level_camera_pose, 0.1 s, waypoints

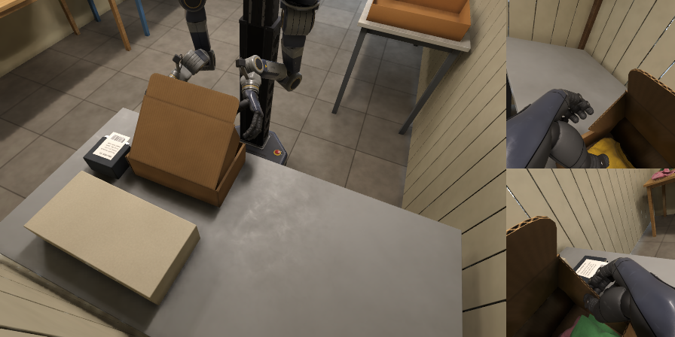R -323 702 737, -4 50 -87, -100 0 4, 0, tips 17 50 120, 21 66 125, 5 64 125, -13 60 121, -28 80 109. L -27 682 659, -58 50 -64, -74 0 67, 66, tips 15 -7 124, 21 -87 125, 4 -88 125, -12 -88 122, -27 -90 109. Base. Camera 1642, 3 81 59, 100 -4 0
R419676434496550413400500504000t500500500i500500500m500500500r500500500l500500500 L493671415442550436426500567066t500500500i500500500m500500500r500500500l500500500 B500500500

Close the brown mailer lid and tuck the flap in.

R418676435495550414400500506001t503517490i500489497m500498500 L491671414440550438428500569066i500501500m500501500 B498497510
